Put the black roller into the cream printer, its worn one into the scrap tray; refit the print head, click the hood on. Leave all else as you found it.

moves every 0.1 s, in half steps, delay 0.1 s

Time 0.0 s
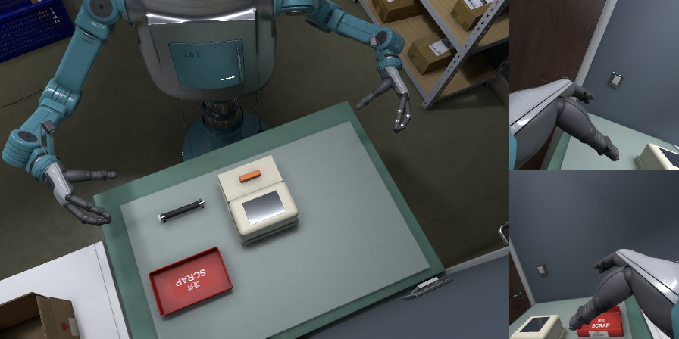C568 R412716326591541497512468406096t515488623i521606624m504606625e357748407 L574739389442533425427521566096t515512623i521394624m504394625e547761494

hold
B499498505
B496492519
B492483536
B488476551
B486472560
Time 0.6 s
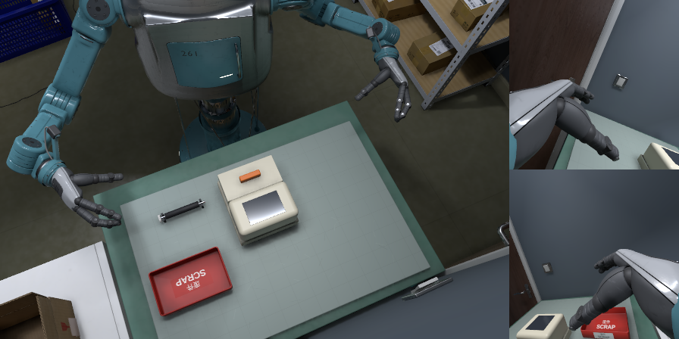C568 R418716325591541504519468407096t515488623i521606624m504606625e356748403 L574739399447532421423521560096t515512623i521394624m504394625e542761500

B486470565
B486471563
B488475554
B491481541
B495489525
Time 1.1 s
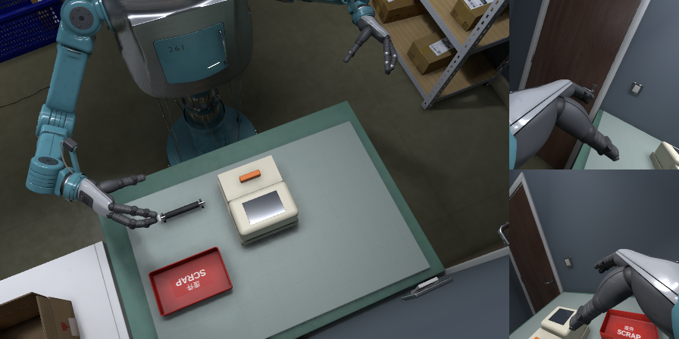C568 R434716325588541524539468414096t515488623i521606624m504606625e357748388 L570739433466532412411521541096t515512623i521394624m504394625e516761524

hold
hold
hold
hold
hold
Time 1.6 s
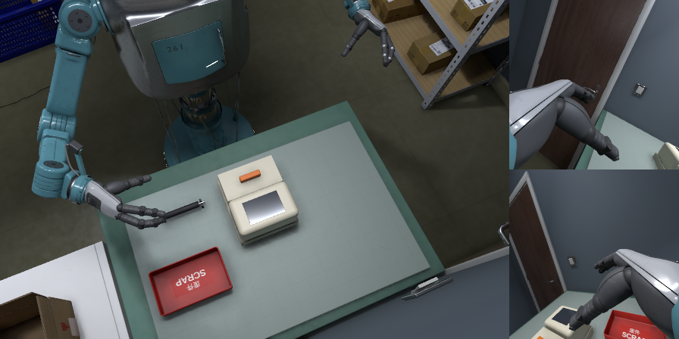C568 R436716325587541527541468415096t515488623i521606624m504606625e358748384 L570739436469533411410521539096t515512623i521394624m504394625e511761527

hold
hold
R506510505495498506500t500504501i500496501m500496500 L490504481500504503500t500496501i500504501m500504500
R511520512488496511500t500510501i500490501m500490500 L479506460498510506500t500490501i500510501m500510500
R517530517483496517500t500511501i500488501m500488500 L467508437498516509500t500489501i500512501m500512500
R520538523479494521500t500512500i500488500m500488500 L458508421499520510500t500488500i500512500m500512500
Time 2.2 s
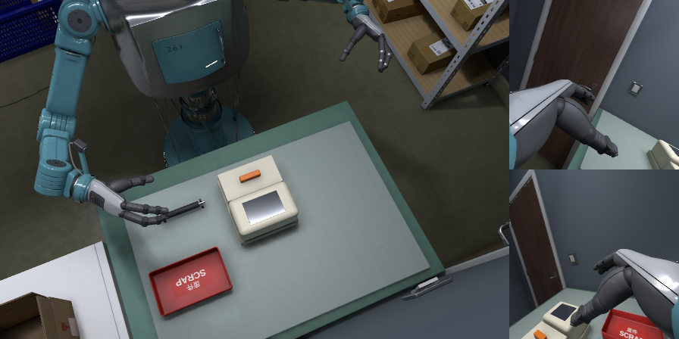C568 R438719327585547526544465417090t515494624i521598626m504600625e358748385 L566740431464531412412519543089t515506624i521402626m504400625e512762526

R521542524475492523500t500512500i500489500m500488500 L449504413499524510500t500488500i500511500m500512500
R523544525473492524500t500512500i500489500m500488500 L443502413499524507500t500488500i500511500m500512500
R523544525473494524500t500513500i500489500m500488500 L439498418500524506500t500487500i500511500m500512500
R524544527475494526500t500512500i500489500m500488500 L437494421502522504500t500488500i500511500m500512500
R524544527475492526500t500511500i500488500m500488500 L434492424503522503500t500489500i500512500m500512500
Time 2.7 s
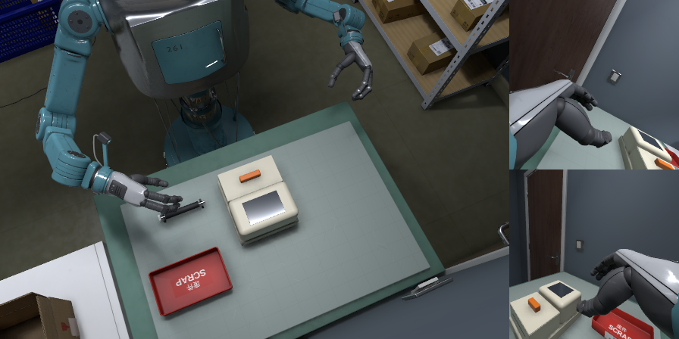C568 R444732334569571515558458431050t515514624i521579626m504580625e356750387 L550740406442527423423512562050t515486624i521421626m504420625e525764514

R524544527476492524500t500510500i500495500m500493500 L433490425503524500500t500490500i500505500m500507500
R521540524477492520500t500502500i500494500m500495500 L429488430504524498500t500498500i500506500m500505500
R518534521480494517500t500503500m500497500 L426486433505524497500t500497500m500503500e533502428
R514526517485496514500i500496499 L421486436507522495500t500498499i500504499
R509518511491498511500t501514497i500490498m500495499 L418486439508522491500t501485497i500510498m500505499
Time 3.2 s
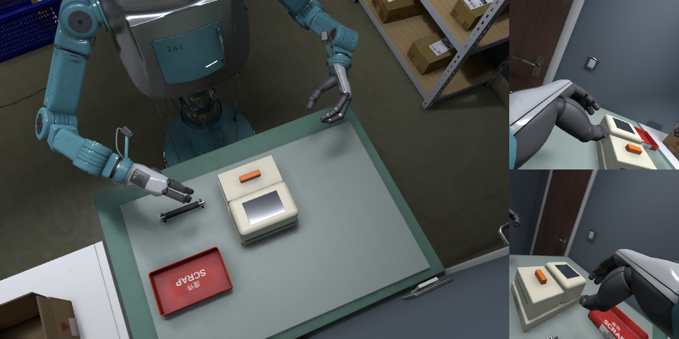C568 R448742339556583505569457442034t515522624i521570626m504571625e356750388 L532737390429531437437511577034t515478624i521430626m504429625e534765501

R506510505495498506500t500502500i500498500m500499500 L417486443509522487500t500499500i500502500m500501500
R502502501i500502501 L414488446509520484500t501491498i500506499m500504499
Ri500505501 L410490451510520479500t499506501i500495501m500498500
L409492455511518475500
L415498460511514472500
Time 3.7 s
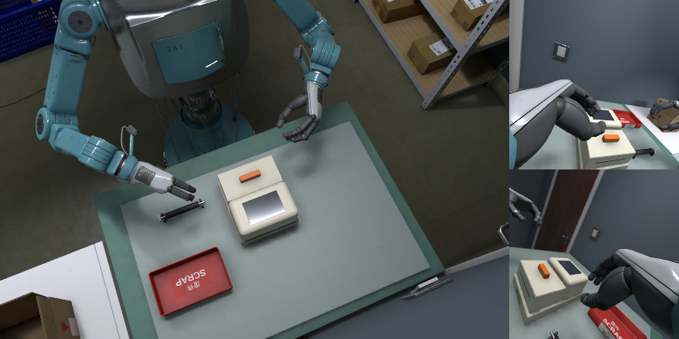C568 R449744340552585502571458444030t515524624i521569625m504569625e356751388 L507735375425549456456511589027t515473624i521432625m504431625e541761474

L424504465511512470500t500503501
L437508472511508467500
L449512477509504465500
L465514480506500466500
L476516482503496466500
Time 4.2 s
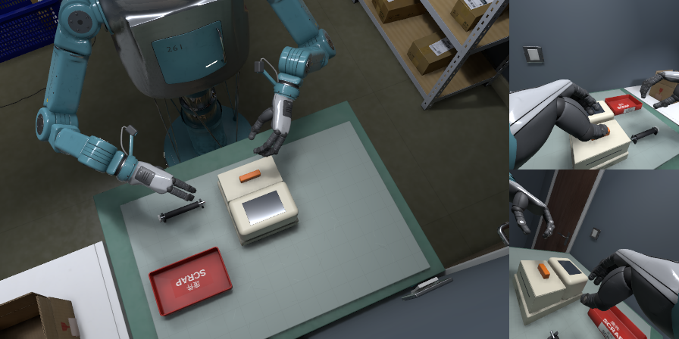C568 R449744340552585502571458444030t515524624i521570625m504569625e356751388 L492738367441573466465515592031t515476624i521430625m504430625e539756455

L489516485502494464500
L499516486501492466500
L505512488500492473500
L507508492499494480500
hold
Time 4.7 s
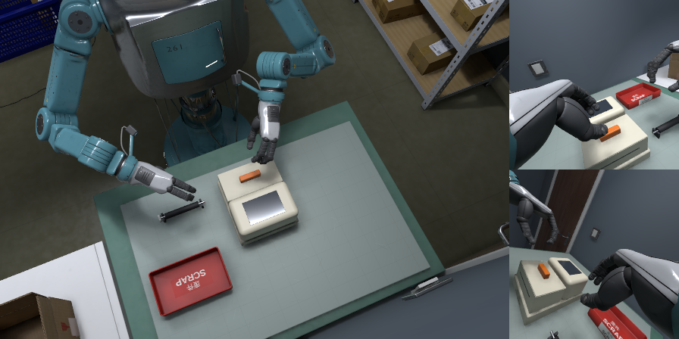C568 R449744340552585502571457444030t515524624i521570625m504569625e356751388 L492742364463585464464523590031t515476624i521430625m504430625e538754448

hold
L501500498500500500500
hold
R503500500 L498502499501500498500
R510504498497492500500 L497514495507498495500
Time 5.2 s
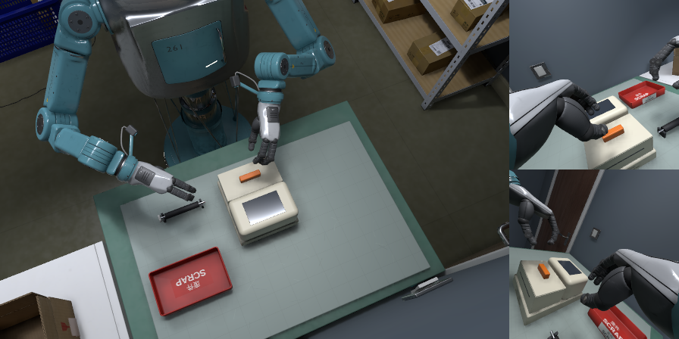C568 R449744340553585502571457444030t515524624i521570625m504569625e356751388 L493743363466586463464524590031t515476624i521430625m504430625e538753448

R518508497496484502500 L493528486512498492500
R528512492492478503500 L490540481519496487500
R535514491489472504500 L489546477522496484500
R539516492487468502500 L489546479520496486500
R542516492487466502500 L492542482516496488500
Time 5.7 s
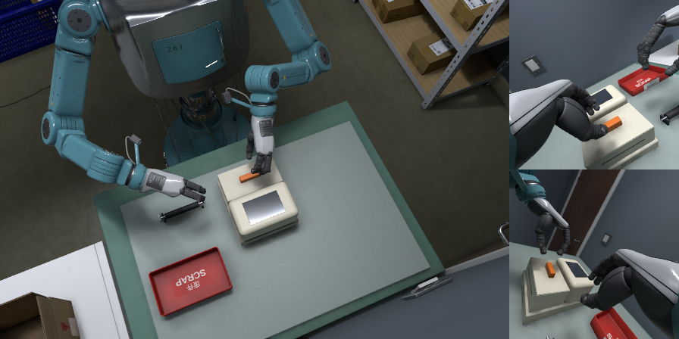C568 R455747338550586506581456461030t515524624i521570625m504570625e361749384 L491752360475594476463514592031t515476624i521430625m504430625e534752442

R542516492487466502500 L493538486509498492500
R542518492486466504500 L495536490
R542518492486466504500 L495536493
R542516492486466504500 L497532495
R541516493489468504500 L497520497500500500500
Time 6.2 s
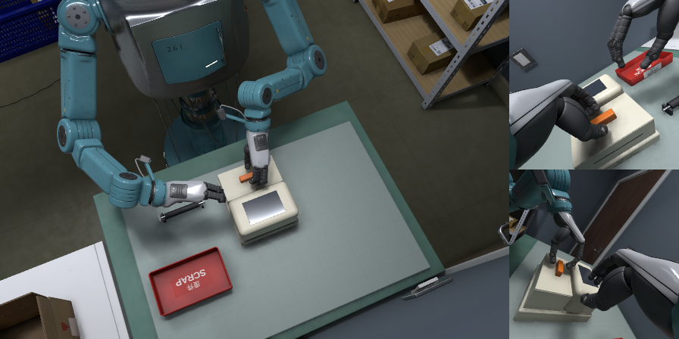C568 R467752336544589511590456497030t515524624i521570625m504570625e378745376 L490763357480596481463510592031t515476624i521430625m504430625e530753440

R535516493489472504500
R528518495490478502500
R524522497494486500500
R520530499497494500500
R517536496
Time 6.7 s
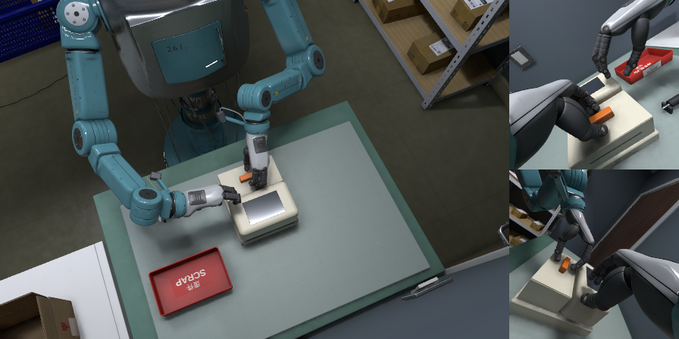C568 R474757336541590513589457516030t515524624i521570625m504570625e388741374 L489764357480596481463510592031t515476624i521430625m504430625e530753441

R513536498
R506528500
R503516500
R500512500
hold
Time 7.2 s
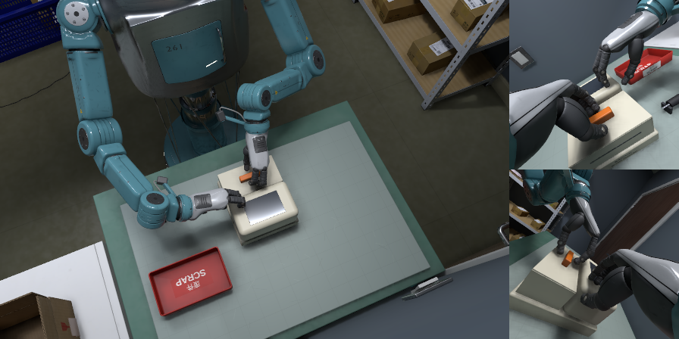C568 R476762335542590512589457516030t515524624i521570625m504570624e391742375 L489763357480596481463510592031t515476624i521430625m504430625e530753441

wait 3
Rm500501502 L501502498
hold
hold
Rm499501502 L501500498
hold
Lt500496500i500503500m500502500
Lt500494500i500505500m500504500
Li500505500
Rm500502501 Lt500495500i500505500m500504500
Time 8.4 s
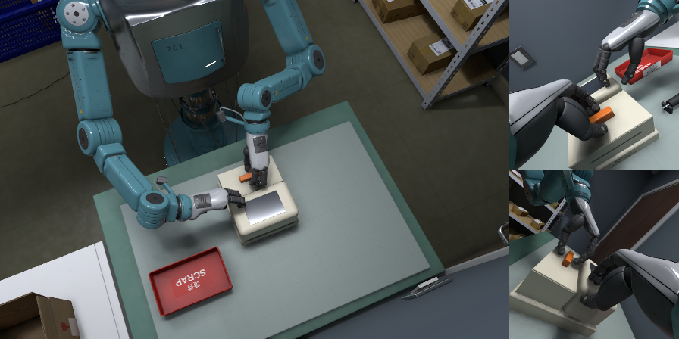C568 R476762335542590512589456516030t515524624i521570625m504569625e391742375 L489764357480596481463510592026t515474625i521433625m504431625e530753441

Lt500496500i500505500m500504500
Lt500496500i500505500m500504500
Lt500496500i500505500m500504500
Lt500495500i500501500m500504500
Lt499500500m500504501
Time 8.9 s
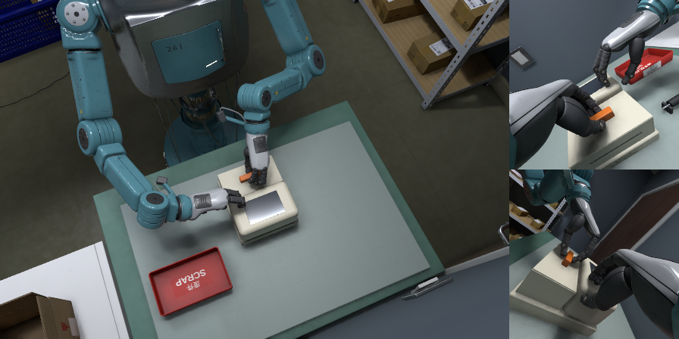C568 R476762335542590512589456516031t515524624i521570625m504570625e391742375 L490763357480596481463511592014t515467625i521439626m504438625e530753441

Lt500498499i500503499m500499500
Lt501489496i499510497m500502498
Lt502478492i499516494m500506496
Rm500502502 Lt503472489i499520492m500509496
Lt503474489
hold
L501500498
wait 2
R502518501 L501492498
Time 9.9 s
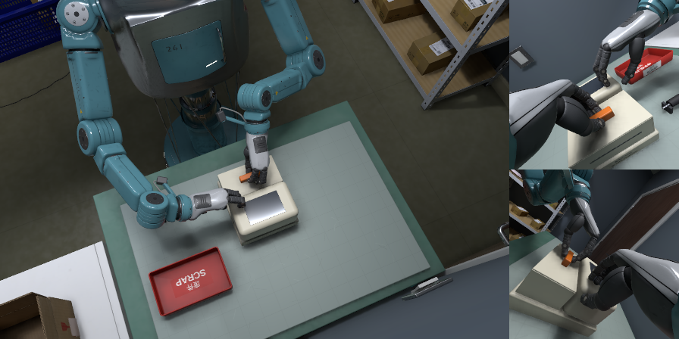C568 R476762335542590512589456516031t515524624i521570625m504570625e391742375 L490764357480596481463510592010t516465624i522440626m504439625e530753441

R502522501 L501484498
Rm499501502 L501476498
R502522501m499501502 L500466500
L500474503
L500476500
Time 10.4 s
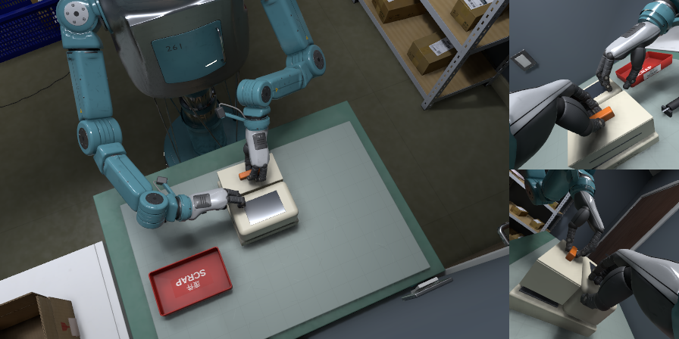C568 R476762335543590511588456516031t515524624i521570625m504570625e391743375 L489758357480596481463511592010t515465624i522440626m504439625e530752438

L501484498
hold
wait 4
L504502495
hold
Rm500500503 L503502497
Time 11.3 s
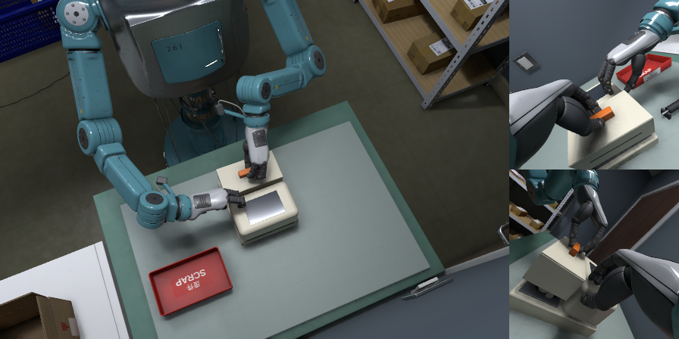C568 R476762335543589511588455516031t515524624i521570625m504570625e391743375 L489756357480596481463511592010t515465624i522440626m504439625e530751437

hold
hold
R498498499 L500476500500498500500t502478491i498518493
R491474498m500501502 L500452506502496501500t502480492i498516494m501507497
R479456497505506504500 L512442516502496501500t502482493i498515494m501506497
R462452501507514501500m500500498 L527450529t502482494i499514495
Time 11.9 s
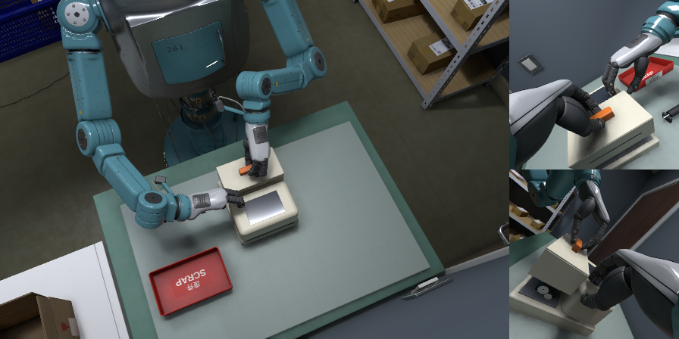C568 R474758335541590512589457514031t515524624i521570625m504571628e389741374 L490749359480596481461510591010t515465624i521440626m504439625e530748435

R457470507508524499500m500499498 L557466542501498498500t502483494m500505498e546488524
R458486511510530498500 L583486551i500513495e563498550
R461494514513534498500m500500499 L598502551t502483495i500512496e567506572
R461496517513534498500 L601510548500500500500t502484495e564506582
R460496518511534496500 L601518543
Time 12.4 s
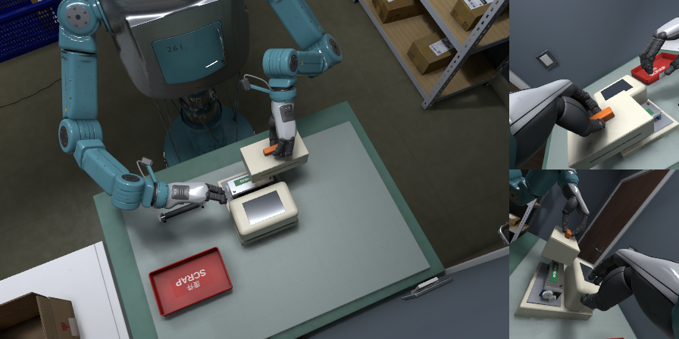C568 R465753337545589509589456489031t515524624i521570625m504570625e376746378 L508745370480596481460510591011t515466624i521441626m504440625e541747444

R460498518513534498500 L602530539m500504498
R461498517513534498500 L596548530
R461498517513534498500 L585564521
R459498517513534498500 L566572513
R459498517513534498500 L550570507
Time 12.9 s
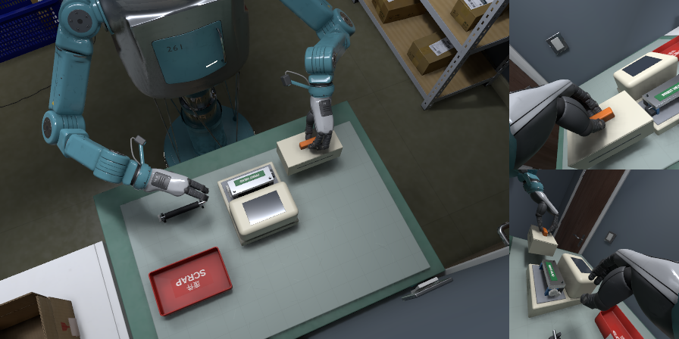C568 R454752341549587504580457457031t515524624i521570625m504570625e361751386 L533756378480596481460510591011t515466624i521441626m504439624e553749468

R461496517510536498500 L529560504
R463496515510534498500 L514550502
R466496515510530498500 L507542501
R471498512510526498500 L503536500
R479498508507520498500 L500522500
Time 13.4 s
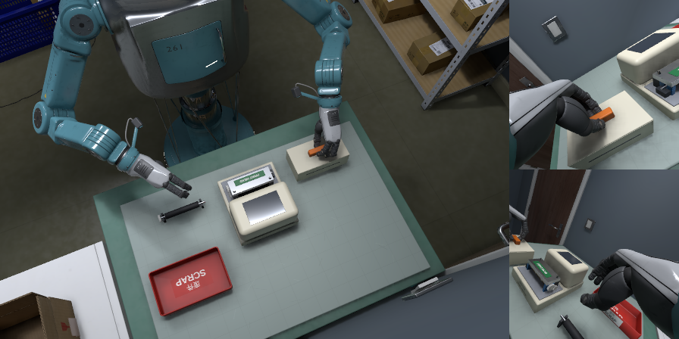C568 R444751345551586497562461432031t515524624i521570625m504570625e351754395 L539771379480596481460510591011t515466624i521441626m504439624e552752478

R486500507506512500500
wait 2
R500500500500500500500
hold
Lt502488496i499509497m500503499
Lt501496499i500503499m500501500
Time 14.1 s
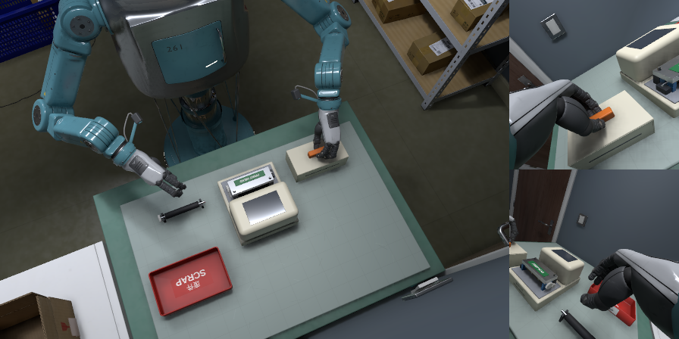C568 R442751346551586495556463426031t515524624i521570625m504570625e349756398 L539772379480596481460510591011t515466624i521440626m504439624e551752479

Lt500501500i500499500m500499500
L499500502t500502500i500499500m500499500
L497496500500502500500t500502500i500499500m500498500
L496482499498508496500t500503500i500498500m500498500
L493466496497516492500t500506500i500494500m500494500
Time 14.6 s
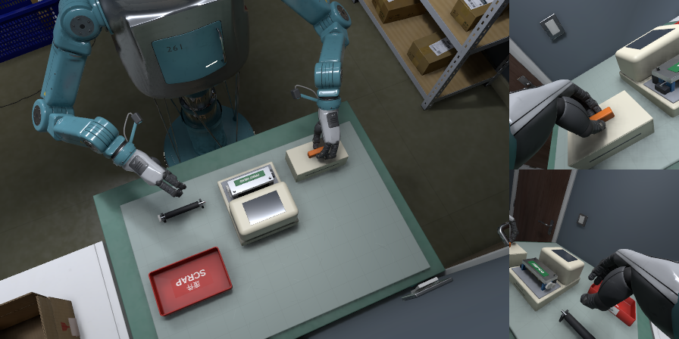C568 R442751346551586495556463426031t515524624i521570625m504570625e349756398 L538771379481596481462510592016t515468624i522437626m504436625e552752478

L488450495498526487500t500511500i500488499m500489500
L487442494498532485500t500515500i500485499m500484500
L479444490495534485500t500517500i500483499m500482500
L472452489495536485500t500518500i500483500m500481500
L469466486496536483500t500519500i500483500m500482500
